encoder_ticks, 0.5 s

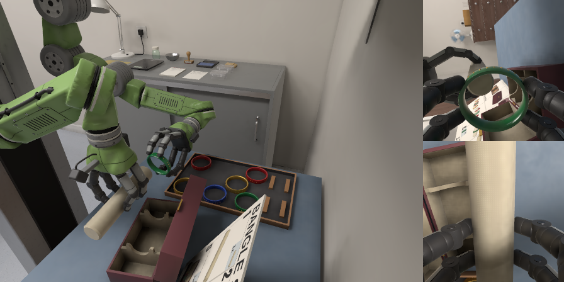R joints -12 -32 91 55 117 151 -52, 440 -119 141, 0 0 -100, -100 -2 0, 32, tips 18 -24 145, 18 24 146, -18 25 146, -18 -24 145. L joints 13 -18 75 20 126 -134 -65, 443 38 128, -10 -98 -16, 14 15 -98, 55, tips 19 36 146, 18 -36 146, -18 -36 146, -18 36 146. Torso joints 733. Base. Camera 770 -428 536, -30 79 -53, 94 35 -1
1909,1682,3086,2675,3381,3770,1458,32,18,-24,145,18,24,146,-18,25,146,-18,-24,145,2191,1842,2897,2276,3476,529,1314,55,19,36,146,18,-36,146,-18,-36,146,-18,36,146,733,0,0,2048

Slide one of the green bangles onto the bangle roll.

1908,1683,3086,2675,3381,3770,1459,18,18,5,132,18,-19,121,-18,-18,122,-18,17,124,2164,1764,2892,2297,3522,655,1286,40,19,28,145,18,-22,144,-18,-23,144,-18,20,143,733,0,0,2048
